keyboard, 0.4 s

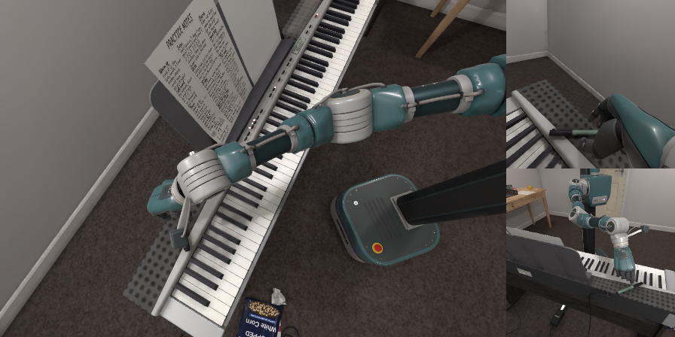R -205 549 60, -2 97 -26, -99 2 14, 20, tips 15 23 125, 15 71 125, 6 44 74, -10 40 66, -22 39 60. Camera 623, -4 95 32, 100 4 0

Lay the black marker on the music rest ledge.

> a2 f19 s2 x1
